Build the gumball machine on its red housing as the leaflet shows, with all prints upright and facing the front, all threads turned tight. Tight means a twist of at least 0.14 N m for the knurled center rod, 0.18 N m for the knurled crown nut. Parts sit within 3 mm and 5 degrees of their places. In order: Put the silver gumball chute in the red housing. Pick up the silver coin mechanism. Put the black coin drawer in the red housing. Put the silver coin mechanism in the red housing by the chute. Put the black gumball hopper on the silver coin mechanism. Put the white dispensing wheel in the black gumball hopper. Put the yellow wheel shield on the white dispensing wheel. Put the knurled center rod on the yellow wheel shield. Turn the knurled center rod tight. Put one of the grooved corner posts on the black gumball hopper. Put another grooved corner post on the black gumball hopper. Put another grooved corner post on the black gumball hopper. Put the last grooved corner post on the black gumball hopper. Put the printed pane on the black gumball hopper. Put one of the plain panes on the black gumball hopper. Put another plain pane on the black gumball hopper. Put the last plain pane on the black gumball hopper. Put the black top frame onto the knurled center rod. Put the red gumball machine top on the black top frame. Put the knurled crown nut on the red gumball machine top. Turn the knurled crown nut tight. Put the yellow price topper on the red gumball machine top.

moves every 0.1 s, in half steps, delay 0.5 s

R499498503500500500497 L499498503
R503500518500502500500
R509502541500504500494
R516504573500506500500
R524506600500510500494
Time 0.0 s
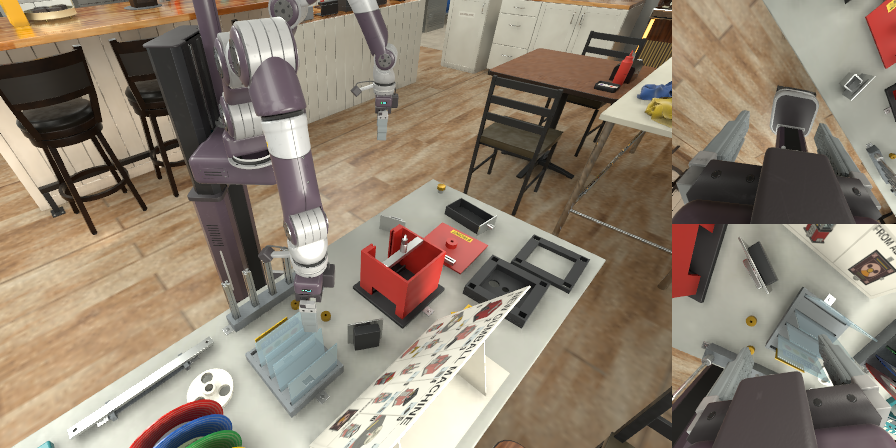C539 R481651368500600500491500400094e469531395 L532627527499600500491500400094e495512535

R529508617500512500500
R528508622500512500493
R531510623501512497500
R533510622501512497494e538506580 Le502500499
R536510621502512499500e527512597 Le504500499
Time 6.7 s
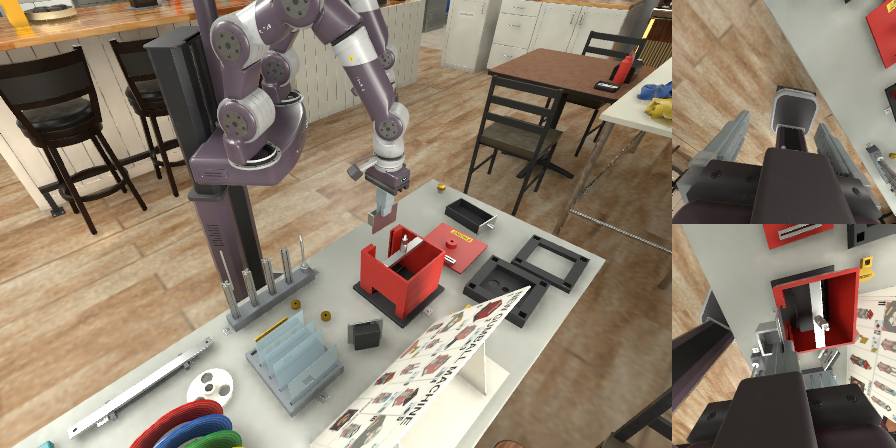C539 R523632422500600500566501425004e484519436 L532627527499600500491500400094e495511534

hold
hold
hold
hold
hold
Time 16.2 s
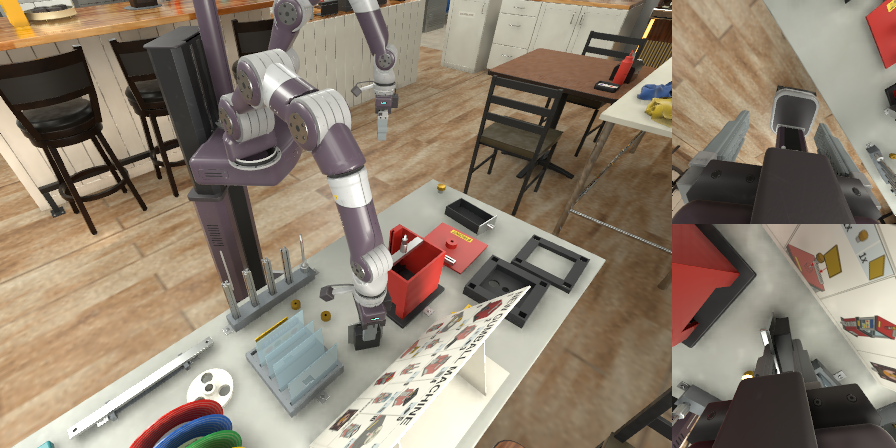C539 R510675368500600501518501402026e488558396 L532627527499600500491500400094e495511534

R479390557
R477390560
R477392560
R476392562
R477396560
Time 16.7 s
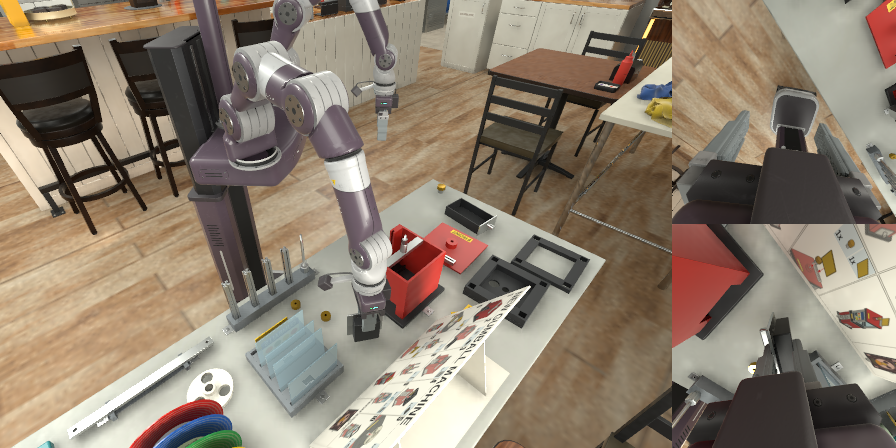C539 R509663372500600500518500402026e485543401 L532627527499600500491500400094e495511534

R479400557
R481420547
R485442535
R492468518501500502500
hold
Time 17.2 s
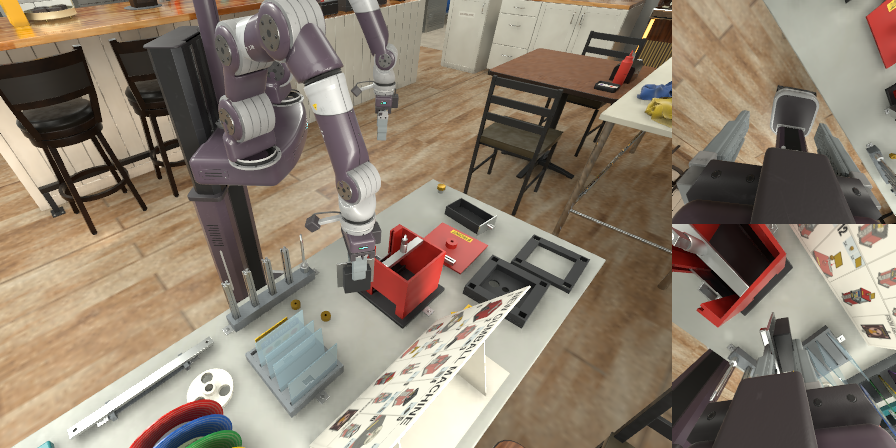C539 R503636387500600500518500402026e474519419 L532627527499600500491500400094e495511534

hold
hold
hold
hold
hold
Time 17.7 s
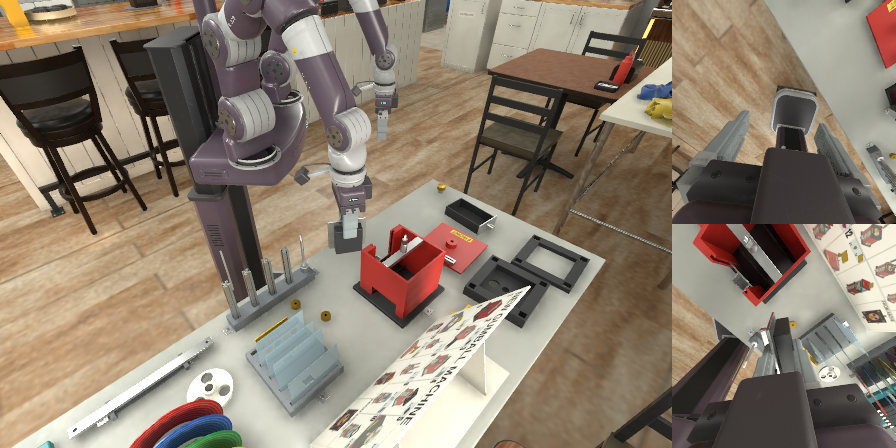C539 R500621396500600500518500402026e467512428 L532627527499600500491500400094e495511534

R496496501
hold
hold
hold
B501500497
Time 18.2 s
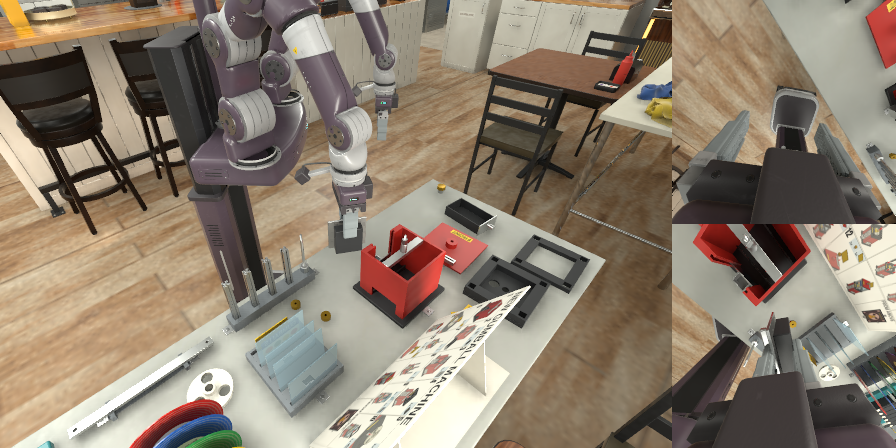C539 R500621396500600500518500402026e467512428 L532627527499600500491500400094e495511534

B503498489
B506496478
R500496500 B509494465
B512492453
B515491444
B518489435
B519488428
B520487424
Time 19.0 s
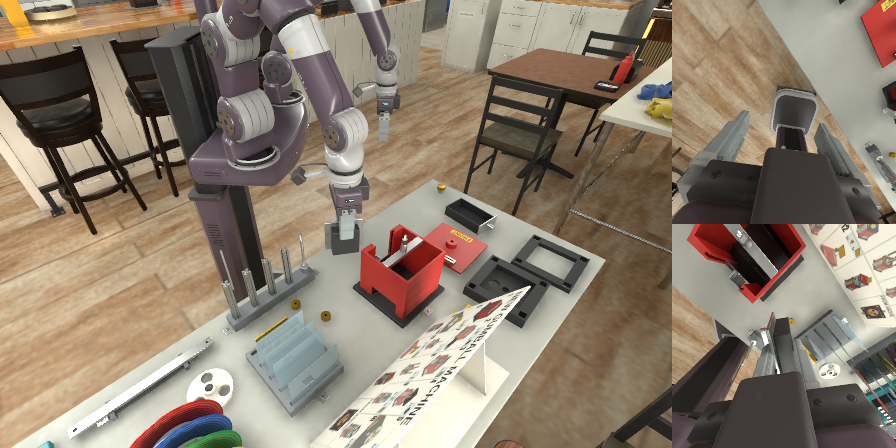C539 R498621393500600500515500401026e466512426 L534627524499600500488500401094e498511532

B521486421
B522485419
B521486419
B520486422
B519487428
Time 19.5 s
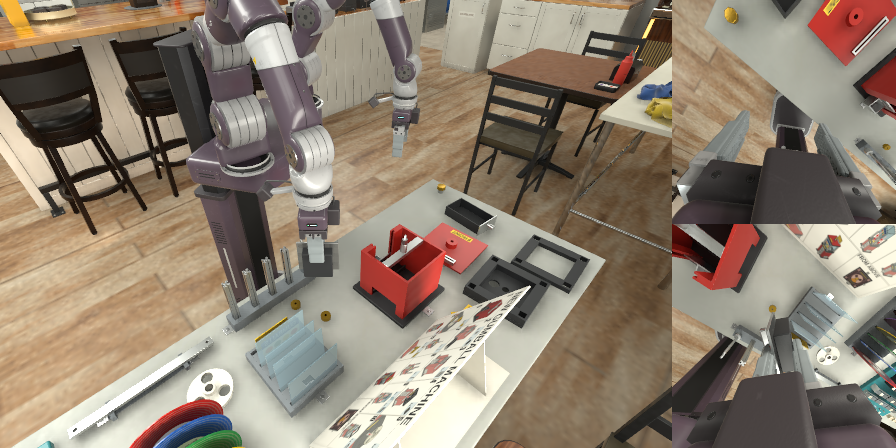C539 R482621376500600500494500400026e457511414 L545627495499600500468500405094e510511511

B517489435
B515491443
B513492453
B510494464
B506496476
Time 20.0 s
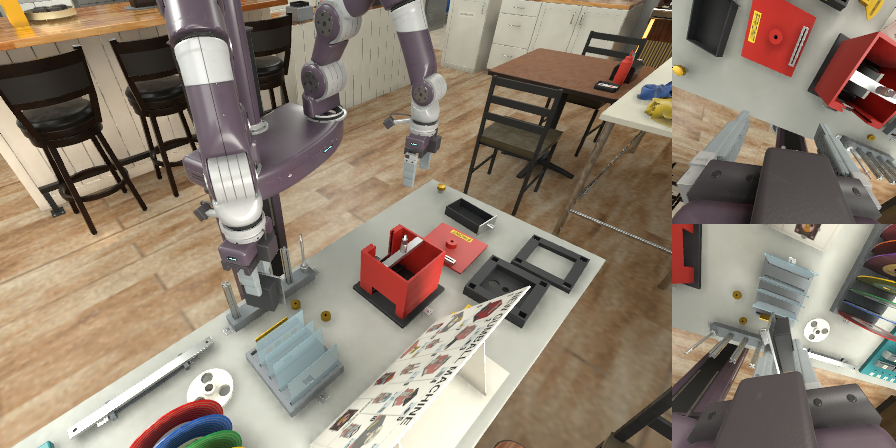C539 R452621357500600500463500407026e439511400 L549627451499600501440500420094e521511474

B503498489
hold
hold
hold
hold
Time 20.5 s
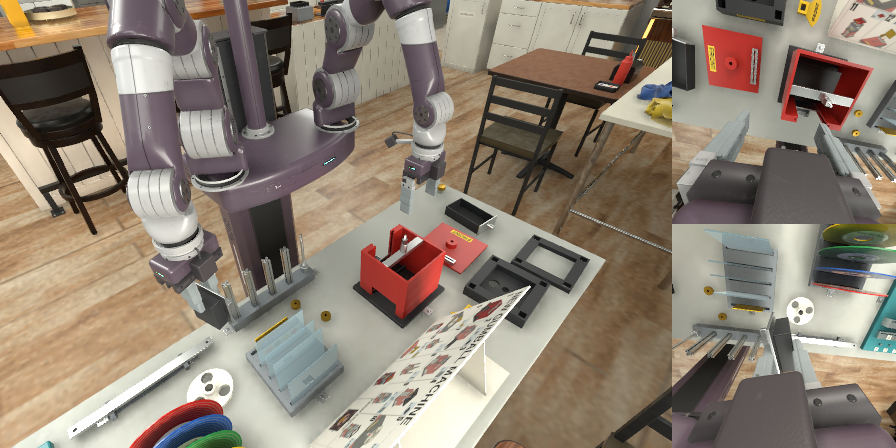C539 R434621351500600501448500414026e430511397 L545627427500600501427500431094e522511458

hold
hold
hold
L515506512500484500500
L531514520500466500494
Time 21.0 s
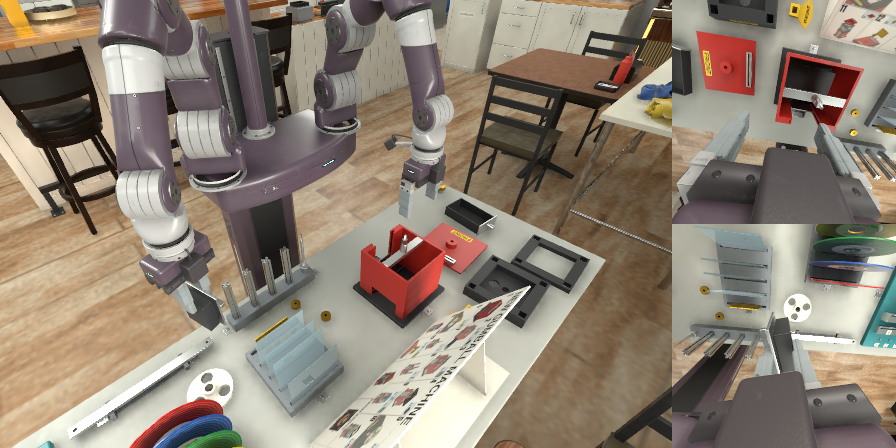C539 R432621350500600500447500415026e429511396 L544627425500600501426500433094e522511455

L542522527500450500500
L548526531499442498492
L554528536499438498500
L556528537499434498496
L556528537499432498500
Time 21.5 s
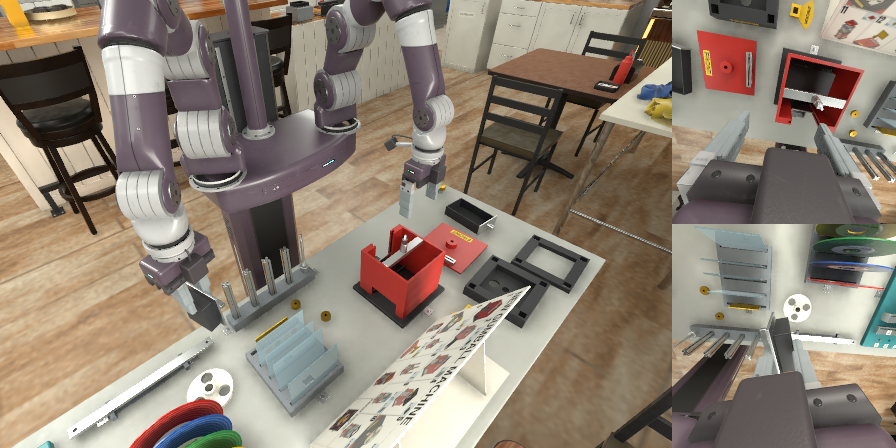C539 R432621350500600500447500415026e429511396 L545628426500600501429500430094e523512455

L558530536499432498496
L558530536500434500500
L558530536500434500496
L556530537501432497500
L556530537501432497496
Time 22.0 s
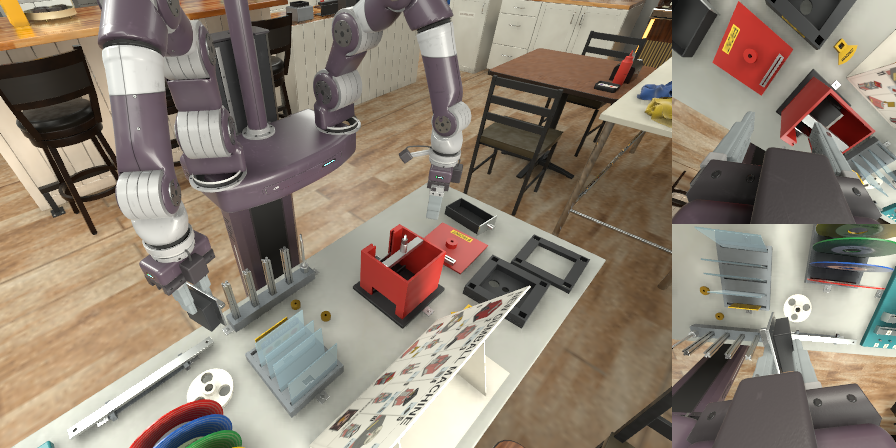C539 R432621350500600500447500415026e429511396 L559635434499600500479500402080e535518457

L556528537499432498500
L558528536499432498496
L558530536499434498500
L556530537501434497495
L556528537501432497500
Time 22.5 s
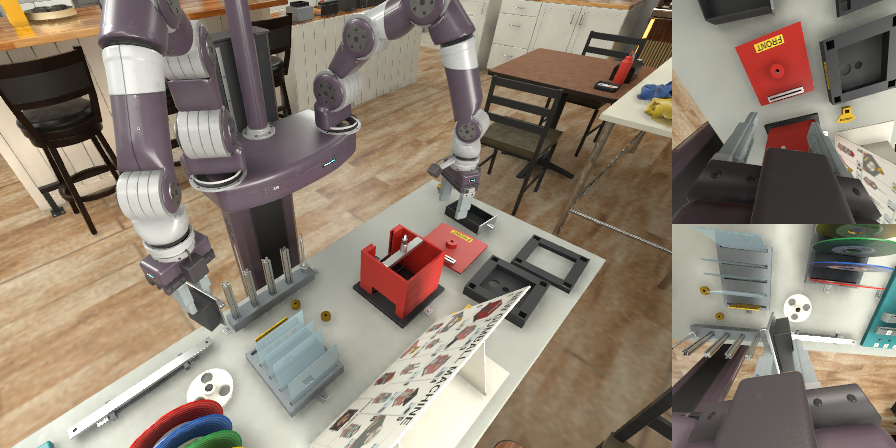C539 R432621350500600500447500415026e429511396 L574644443499600500539501408068e547526460

L557528534499432498496
L557528534499432498500
L556530537500432500496
L556530537502432499500
L557528534501434497496
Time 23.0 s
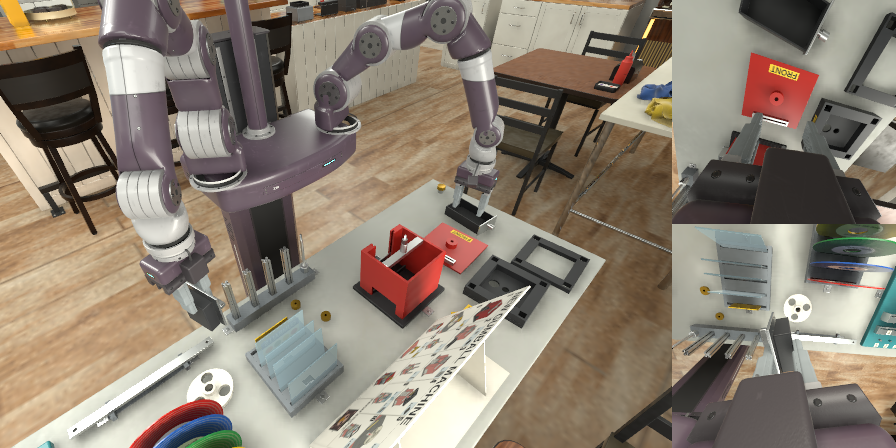C539 R432621350500600500447500415026e429511396 L588651451499600500581501442059e556533464

L557528534501434497500
L556530535499434498497
L550532532499438498500
L542536527501448497500
L528540517501466497500
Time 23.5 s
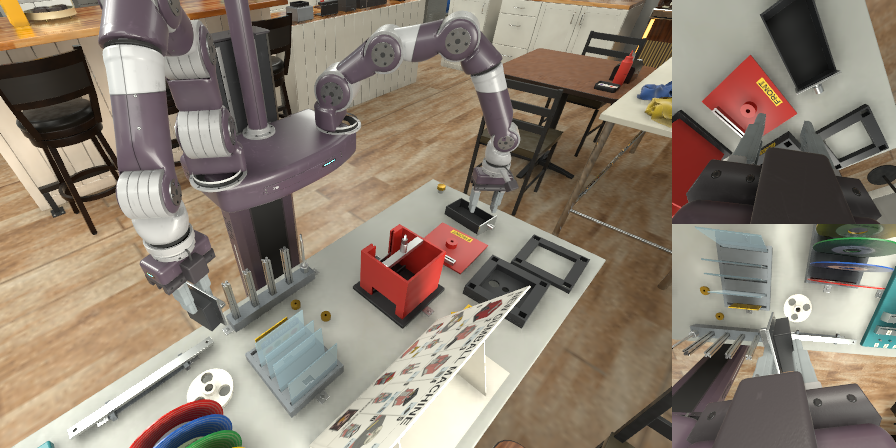C539 R432621350500600500447500415026e429511396 L604660461499600500600501506047e567547471

L514540508499484498500
L503524503499494498500
L501508502
hold
hold
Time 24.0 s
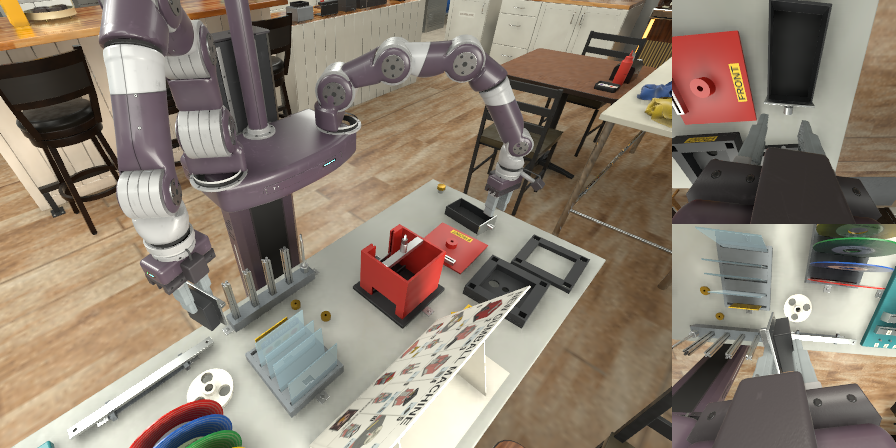C539 R432621351500600500447500415026e429511396 L617669468499600500583501556044e573560476

hold
hold
hold
hold
hold
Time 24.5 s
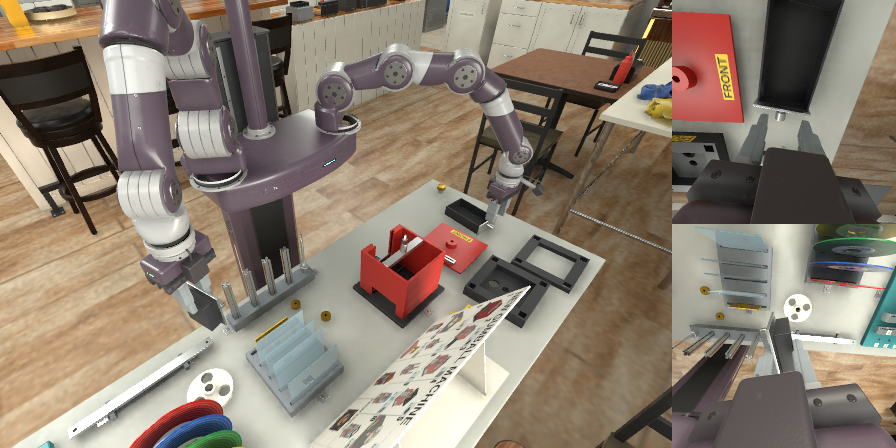C539 R432621350500600500447500415026e429511396 L618674469499600500581500559044e573564477

L496496501
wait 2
L498498501
hold
L498500501
L498516494500502500500
L500532487
L500540487499502498500
L500538494499502498500
L497536499
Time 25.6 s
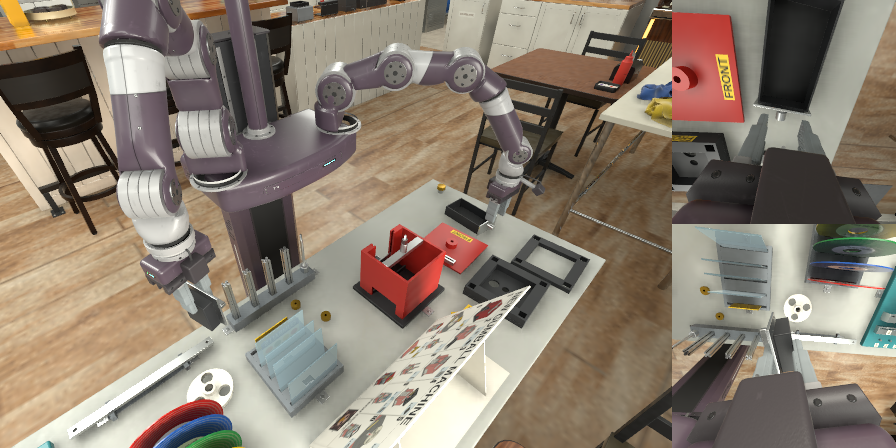C539 R432621350500600500447500415026e429511396 L618674469499600500581500559044e573564477

L496532501
L498518501
L499504503
hold
L498498501500500500460
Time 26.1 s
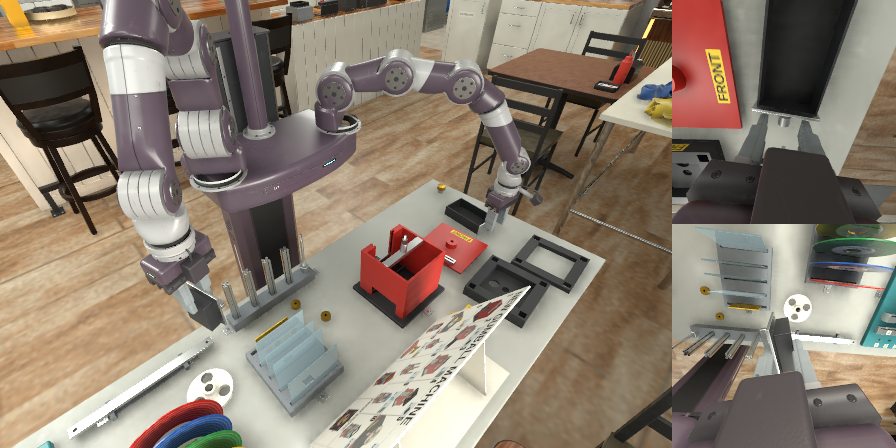C539 R432621350500600500447500415026e429511396 L618682467500600500582500558044e574573475

L498498501500500500460
L498498501500500500460
L498498501500500500483
hold
hold
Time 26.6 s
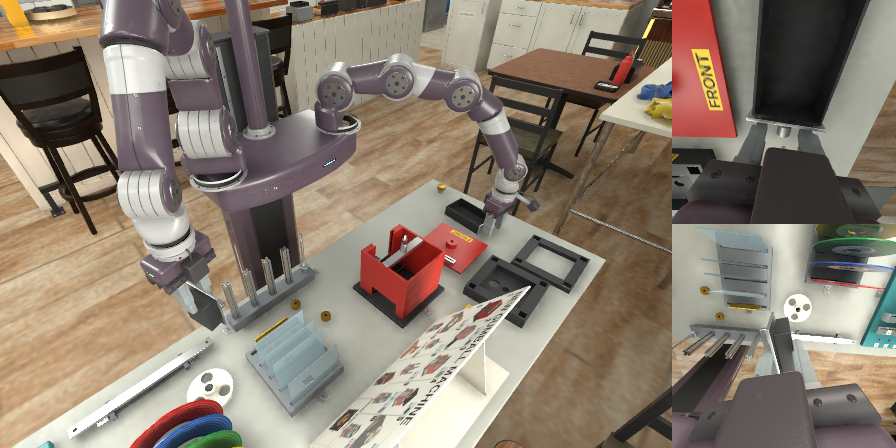C539 R432621350500600500447500415026e429511396 L618686467500600500582500558044e574575475

L498470501
L498438501
L501402502
L498382501
L498368501
L496366501
